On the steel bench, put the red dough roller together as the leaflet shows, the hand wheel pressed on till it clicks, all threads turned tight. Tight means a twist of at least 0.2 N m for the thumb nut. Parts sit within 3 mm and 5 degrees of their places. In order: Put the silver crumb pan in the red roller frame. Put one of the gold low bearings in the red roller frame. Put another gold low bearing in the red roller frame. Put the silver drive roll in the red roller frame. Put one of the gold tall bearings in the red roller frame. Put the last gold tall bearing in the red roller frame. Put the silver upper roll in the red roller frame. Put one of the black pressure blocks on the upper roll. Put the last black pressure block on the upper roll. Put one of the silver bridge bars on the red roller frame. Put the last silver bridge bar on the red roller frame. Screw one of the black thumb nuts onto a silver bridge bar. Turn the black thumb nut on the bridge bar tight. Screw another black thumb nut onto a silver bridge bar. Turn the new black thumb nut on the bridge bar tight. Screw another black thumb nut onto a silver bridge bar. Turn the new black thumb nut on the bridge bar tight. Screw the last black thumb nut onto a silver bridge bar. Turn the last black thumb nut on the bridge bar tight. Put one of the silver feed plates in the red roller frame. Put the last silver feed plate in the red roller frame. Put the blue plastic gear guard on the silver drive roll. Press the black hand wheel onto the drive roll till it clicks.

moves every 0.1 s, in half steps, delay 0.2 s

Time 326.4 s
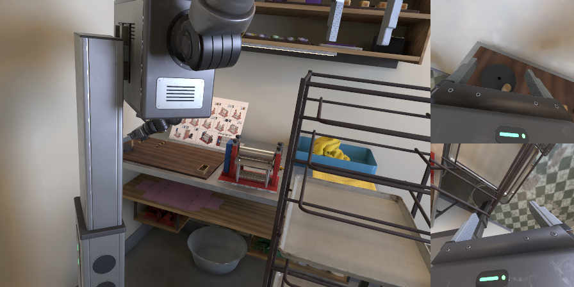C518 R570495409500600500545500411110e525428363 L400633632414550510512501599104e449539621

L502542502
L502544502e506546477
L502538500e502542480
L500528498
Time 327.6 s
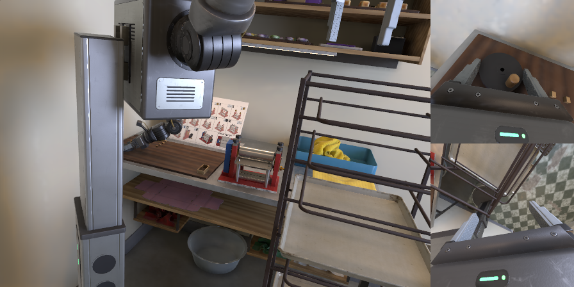C518 R570495409500600500545500411110e525428363 L401644632414550511513500599089e452550615

L500500500500500500490
L500500500500500500490
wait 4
L504484500496504498500
L512466499490506497500
L526456497479512494500
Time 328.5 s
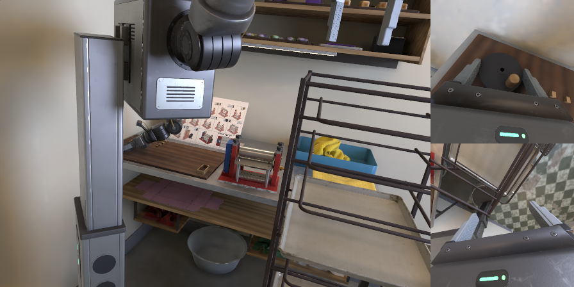C518 R570495409500600500545500411110e525428363 L401642632415551512515502599089e451549616

L540458496471516491500
L550460497465520489500
L554462497465522489500
L556466499467522489500
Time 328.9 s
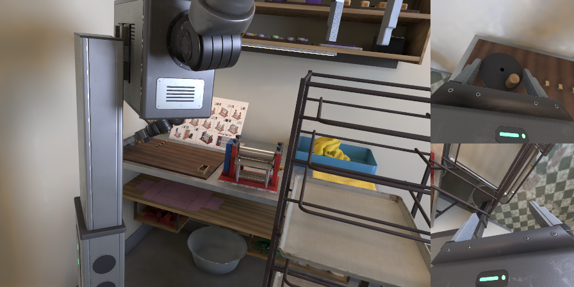C518 R570495409500600500545500411110e525428363 L408635632419558511525517595089e448537622

L558466498467524489500
L556466497467524489500
L556468497469524489500
L556468497469526489500
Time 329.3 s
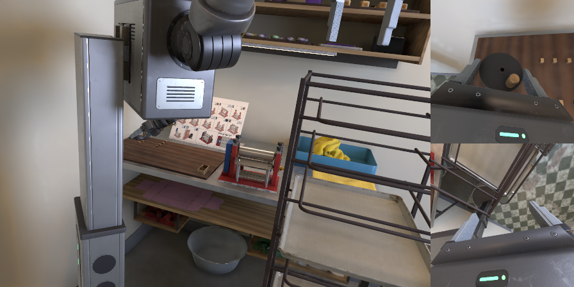C518 R570495409500600500545500411110e525428363 L419628631426566509542536583089e447528625

L558468496471526489500e497462508
L558468496471526487500e499460508
L560468496471528487500
L560468496473530487500
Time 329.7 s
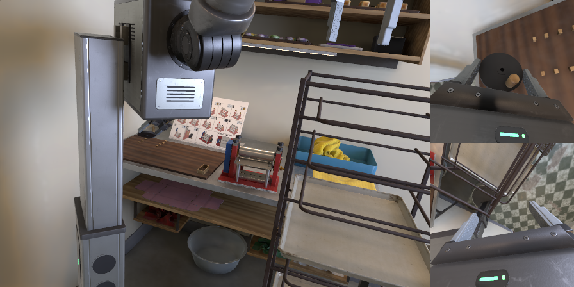C518 R570495409500600500545500411110e525428363 L432621631434575507561548563089e446520627

L558468496473530489500
L558468498475530486500
L560470498475530486500
L558470496477530486500
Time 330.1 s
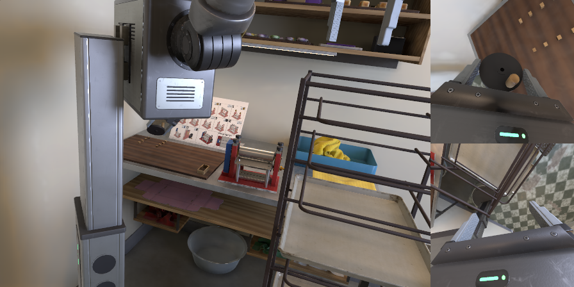C518 R570495409500600500545500411110e525428363 L443616630442581505575551542089e445514628

L560468496477532486500
L560468496477532486500
L560468496479534486500
L560468496479534486500
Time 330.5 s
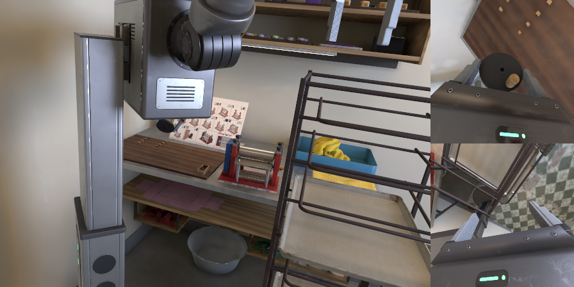C518 R570495409500600500545500411110e525428363 L456609630452588503587547512089e444509628

L560468498481534486500e508474501
L562468498481534486500e514466499
L560470496483534486500e514468501
L560468496484536483500e510470497
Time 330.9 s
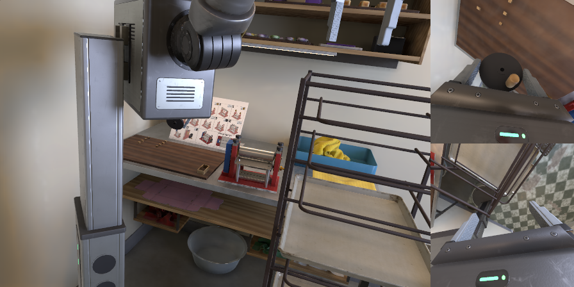C518 R570495409500600500545500411110e525428363 L468602629462592501591538485089e446504629

L560468496484536483500
L560468496484536483500
L560468496486536483500
L560468498488536483500
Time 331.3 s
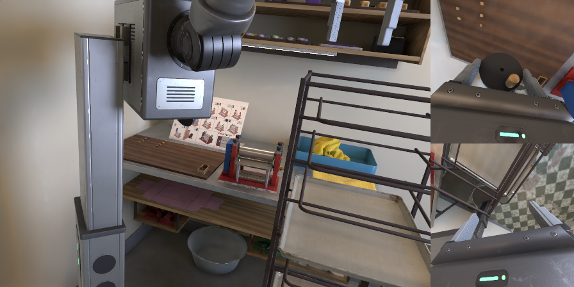C518 R570495409500600500545500411110e525428363 L479597629471596499589526462089e448499628

L562468498488536483500
L562468496488536483500
L560468496490538483500
L558468496492536485500
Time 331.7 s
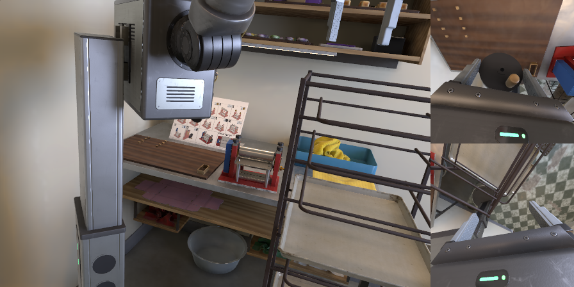C518 R570495409500600500545500411110e525428363 L492590628484599497577511436089e449496628

L554470497494532484500
L542476498497524488500
L528484499497518490500
L514492499
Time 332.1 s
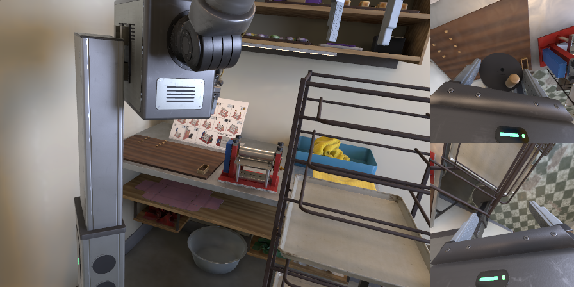C518 R570495409500600500545500411110e525428363 L501585628492600496564502423089e451493628

L504496500500504498500
hold
hold
L500500500
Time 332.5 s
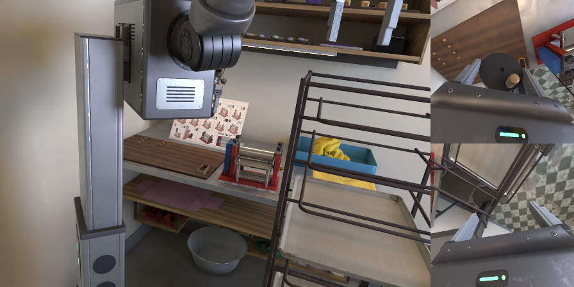C518 R570495409500600500545500411110e525428363 L503584628494600496560500420089e451493628

B500500498
B500500491
B500500480
L502498498 B500500469
B500500459
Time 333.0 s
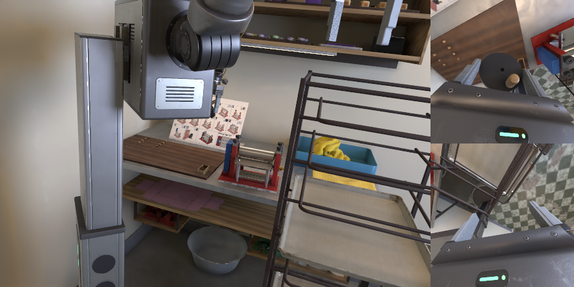C518 R568495405500600500542500409110e522428362 L509584626494600496557500418089e456493628

R499502494 L504498496 B500500450
B500500442
B500500436
R498498498 B500500431
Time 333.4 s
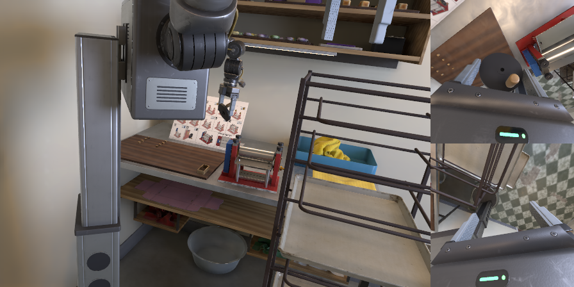C518 R556496388500600500527500404110e505428353 L534584615493600497543500410089e480493626

L500498500 B500500426
B501500423
B501500420
B500500420
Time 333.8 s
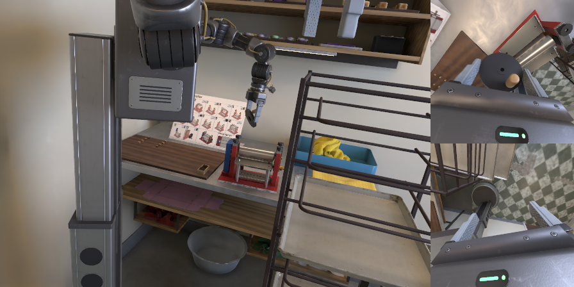C518 R538495370500600500507500400110e479428345 L562584597493600498524500403089e514493617

B500500422
B500500424
B500500428
B500500434
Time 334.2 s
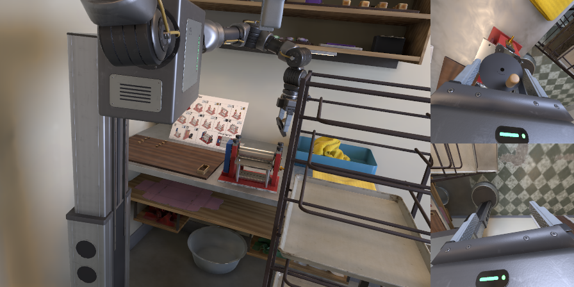C518 R510495352500600500481500402110e449428343 L592584565492600501498500400089e548493599

B501500440
B501500448
R502500500 B500500457
L498500502 B500500466
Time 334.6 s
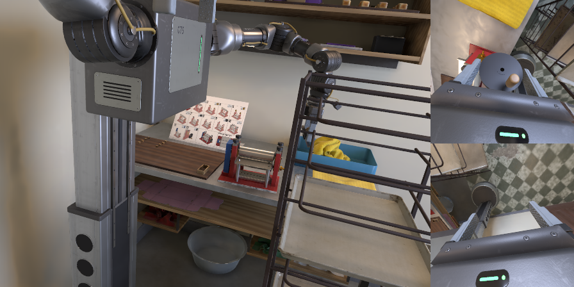C518 R491495345500600500466500406110e426428347 L606584542493600502482500402089e570493580

B500500476
B500500487
R502500504 L500500504
L500500504
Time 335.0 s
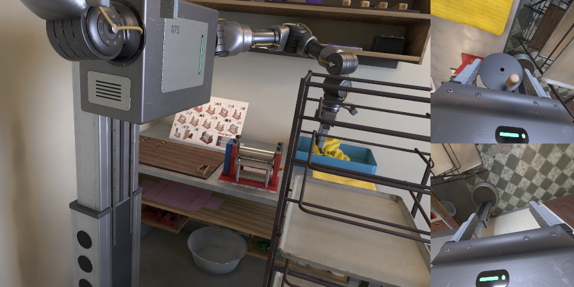C518 R481495342500600500458500409110e417428349 L611584531493600502475501403089e578493571

hold
hold
hold
R498500498
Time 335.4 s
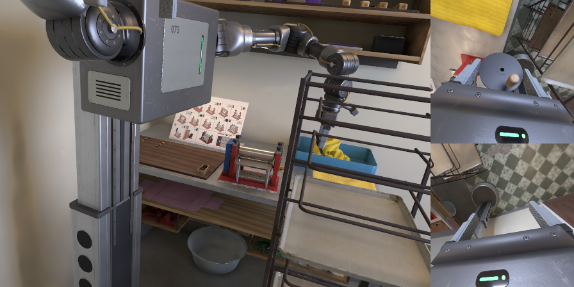C518 R482495343500600500459500409110e417428349 L611584531493600502475500403089e578493572

hold
hold
hold
L496516517501500506500
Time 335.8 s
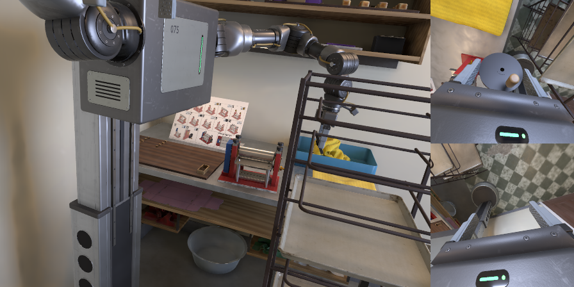C518 R482495342500600500459500409110e417428349 L611584531493600502475500403089e578493572

L489532533503500512500
L483554556506500518500
L481566568506500520500
L477574577506500523500
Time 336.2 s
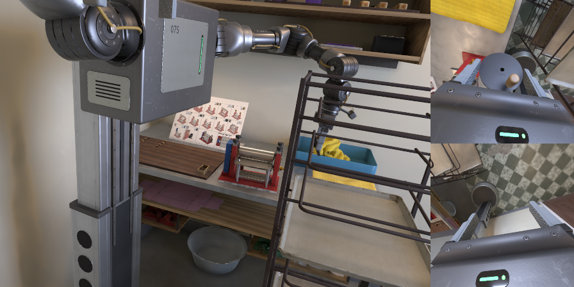C518 R482495342500600500459500409110e417428349 L609590537486599504475500403089e578496572

L478576579507500525500
L477576577507500525500
L479576574506500523500
L481572568506500522500
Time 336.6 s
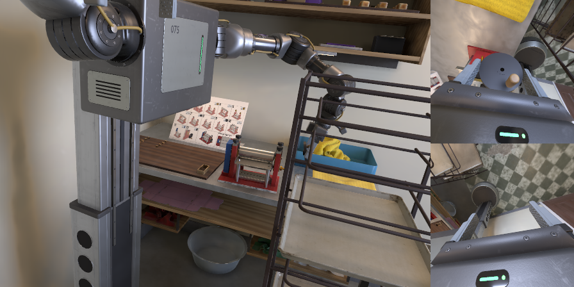C518 R482495343500600500459500409110e417428349 L604607554467594508475499403089e581504569

L482568562508500519500
L485564548506500518500
L489558535506500516500
L494550521
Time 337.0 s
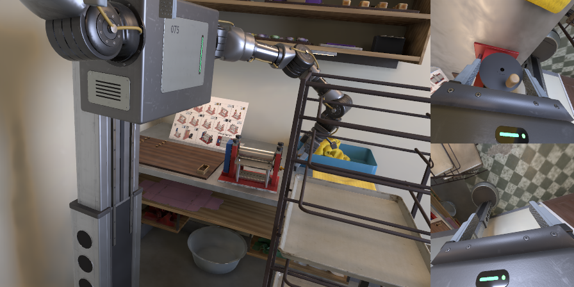C518 R482495343500600500459500409110e417428349 L600621565454588511475499403089e584517559

L499540508502500504500
L498530502
L498520500
hold
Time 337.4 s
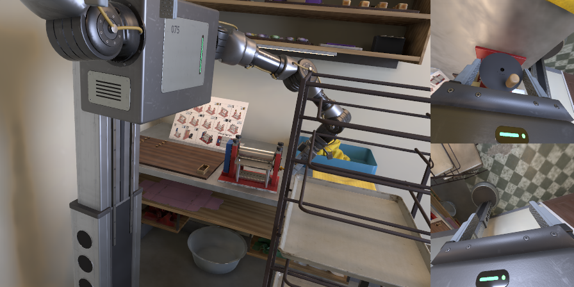C518 R482495342500600500459500409110e417428349 L600628567451587512475500403089e586527551

L500502500
hold
hold
hold
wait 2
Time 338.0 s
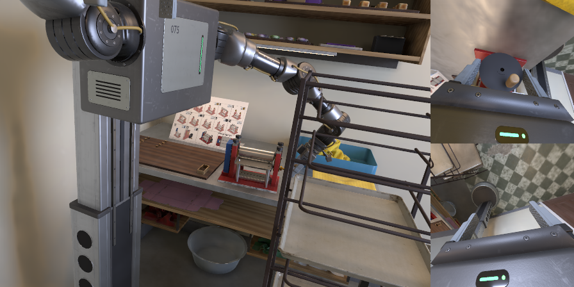C518 R482495343500600500459500409110e417428349 L600629567452587512475500403089e585528551

L492500503
L482500506500502500500
L480498506
L482498504
L484498504
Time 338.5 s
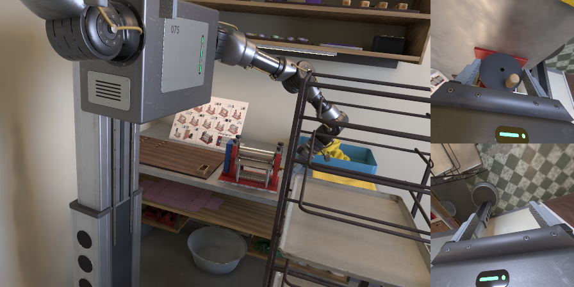C518 R482495343500600500459500409110e417428349 L597630568452587513474500403089e584527554

L484500504
hold
hold
L498498500
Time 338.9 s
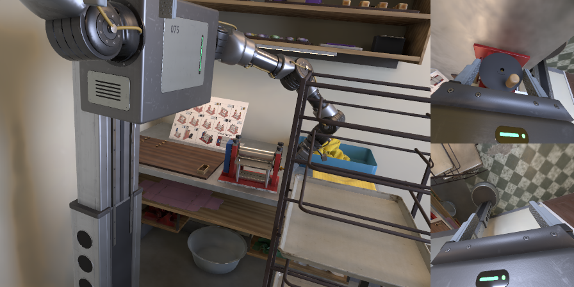C518 R482495343500600500459500409110e417428349 L595629569452587513475500403089e583525558

hold
hold
hold
L500500500
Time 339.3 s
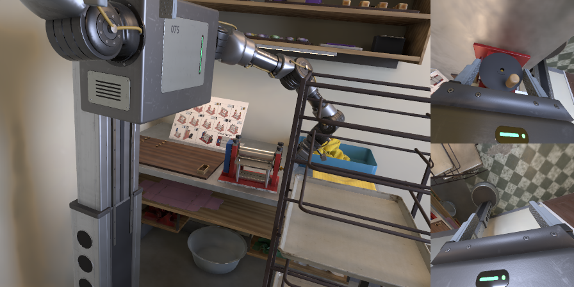C518 R482495343500600500459500409110e417428349 L594629569452587513475500403089e583525558

L496500500
L490500503
L484498504
L482498504
L482498504
L478500506
